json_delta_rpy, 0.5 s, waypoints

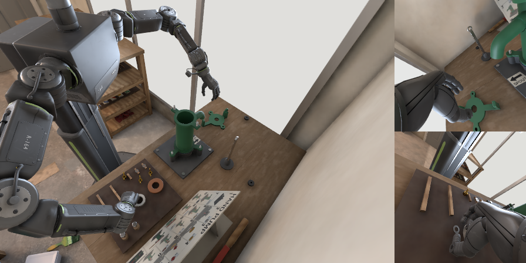R 270 -348 17, 0 0 -100, -31 95 0, 14, tips 14 20 90, 14 58 91, 5 36 62, -9 34 56, -18 33 50. L 523 199 202, 0 0 -100, -90 43 0, 41, tips 13 -12 104, 18 -66 105, 4 -66 105, -11 -67 102, -23 -69 92. Base. Camera 527 -575 839, -3 64 -77, 99 14 7

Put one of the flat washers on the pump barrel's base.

{"right": {"position": {"x": -0.2, "y": 0.0, "z": -9.8}, "rotation": {"roll": 0.0, "pitch": 0.0, "yaw": -0.1}, "thumb": {"thumb_x": -0.1, "thumb_y": -0.1, "thumb_z": 0.8}, "index": {"index_x": 0.0, "index_y": 0.1, "index_z": 0.1}, "middle": {"middle_x": 0.6, "middle_y": 0.1, "middle_z": 0.3}, "ring": {"ring_x": 0.0, "ring_y": 0.0, "ring_z": 0.3}, "little": {"little_x": 0.2, "little_y": 0.0, "little_z": 0.1}}, "left": {"grip": 0.52, "thumb": {"thumb_x": -0.1, "thumb_y": 0.5, "thumb_z": -0.4}, "index": {"index_x": 0.0, "index_y": 0.3, "index_z": 0.0}, "middle": {"middle_x": 0.0, "middle_y": 0.1, "middle_z": -0.1}, "ring": {"ring_x": 0.0, "ring_y": 0.1, "ring_z": 0.0}, "little": {"little_x": -0.3, "little_y": -0.6, "little_z": -0.4}}}
